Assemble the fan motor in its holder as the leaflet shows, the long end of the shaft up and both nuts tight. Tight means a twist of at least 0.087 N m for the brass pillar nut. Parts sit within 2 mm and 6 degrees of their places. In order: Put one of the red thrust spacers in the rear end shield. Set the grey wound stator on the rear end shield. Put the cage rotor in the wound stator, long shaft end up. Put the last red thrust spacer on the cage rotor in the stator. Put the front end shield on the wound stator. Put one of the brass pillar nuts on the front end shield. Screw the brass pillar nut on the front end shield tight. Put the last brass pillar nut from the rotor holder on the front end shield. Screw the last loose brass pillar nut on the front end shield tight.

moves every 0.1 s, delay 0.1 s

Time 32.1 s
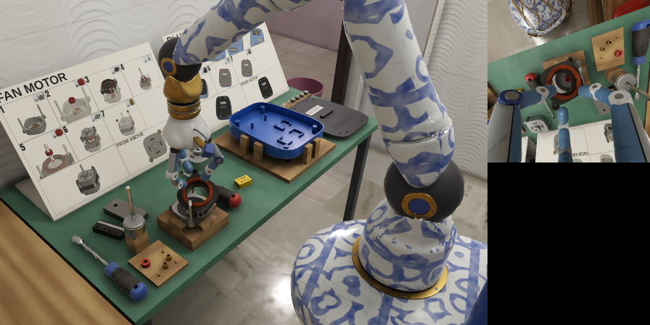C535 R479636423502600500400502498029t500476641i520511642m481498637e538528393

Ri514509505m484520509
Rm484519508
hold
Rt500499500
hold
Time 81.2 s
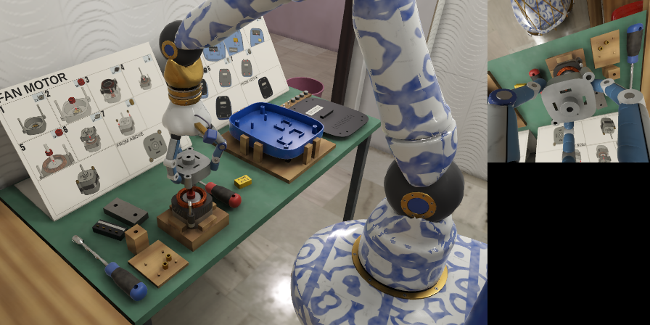C535 R479630425501600500400500494076t500453647i539523646m461523646e541526393

R500505500
R500505500
R500505500
R500505500
R500505500
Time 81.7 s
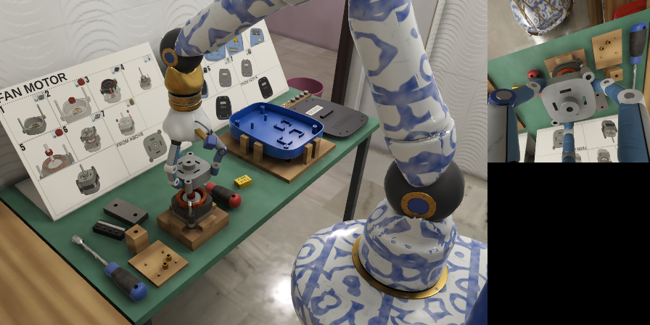C535 R479633425501600500400501494076t500453647i539522646m461522646e540527394

R500505500
R501505500
R501505500
R500505500
R500505500
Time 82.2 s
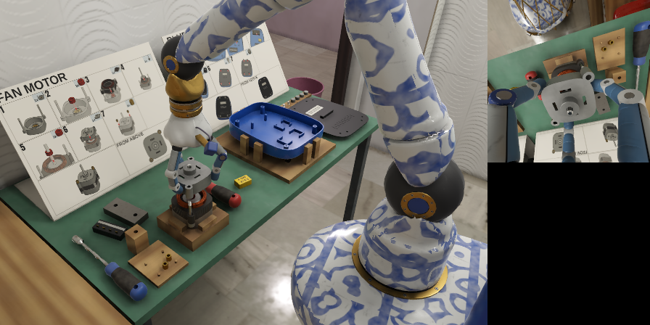C535 R479636425501600500400500494076t500453647i539522646m461522646e538528394

R500505500
R500505500
R500505500
R500505500
R500505500
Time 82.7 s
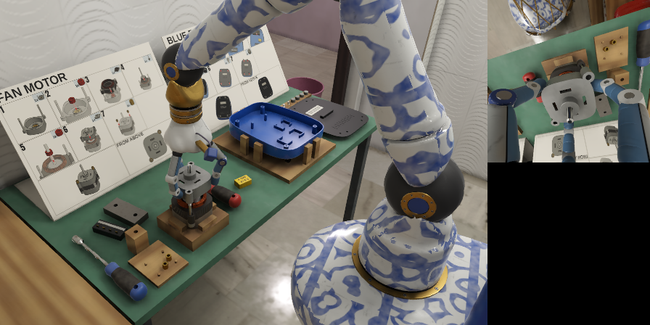C535 R479640425500600500400500494076t500453647i539522646m461522646e537529395

R500505500
R500505500
R500504500
R500504500
R500505500
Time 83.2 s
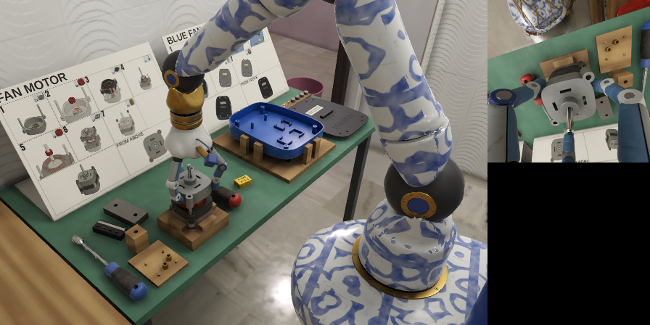C535 R479643425501600500400501494076t500453647i539522646m461522646e536529396

R501505500
R501505500
R500505500
R500505500
R500505500
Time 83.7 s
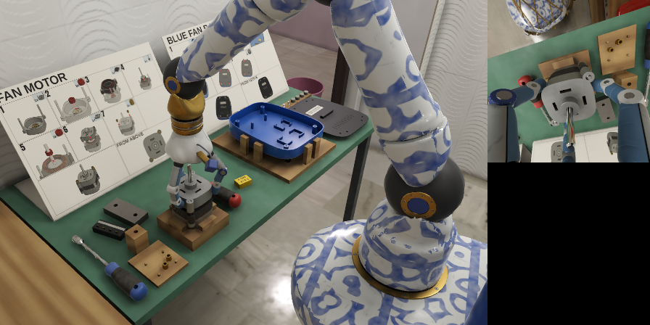C535 R479646425501600500400500494076t500453647i539522646m461522646e534530397

R500505500
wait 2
Rt500512498i485490497m514491497
Rt500504499i495497499m505497499
Rt500499500i501500500m499500500
Rt500499500i501501500m499501500
Rt500498500i501501500m499501500
Rt500498500i502501500m498501500
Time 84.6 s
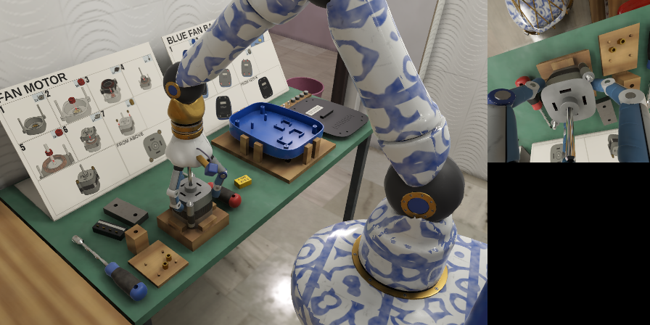C535 R479647425500600500400500494082t500449647i541524646m459524646e533531397

Rt500496500i503502500m497502500
R500499500t500498500
R500493500i503501500m497502500
R500485499t500501500i502501500m498501500
R499476494500498500500
R495470487500495500500
R490475475500492500500
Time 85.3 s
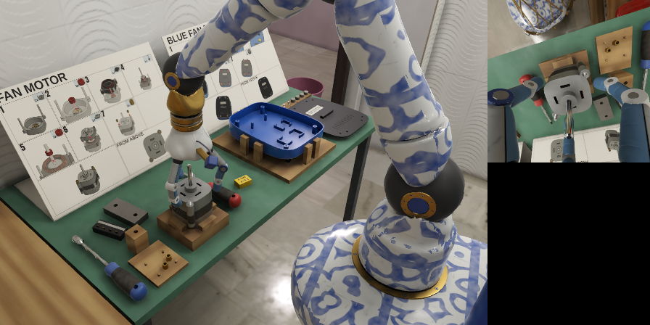C535 R479639423500600500400500491087t500448647i545526646m456526646e538528394

R486485462500489500500t500501500i499499500m501499500
R484496454500486499500t500507500i494497500m506496500
R484506454500485499500t500512500i489494500m511494500
R486520460499484500500t500512500i489494500m510494500
R490532469499484500500t500512500i490494500m510494500
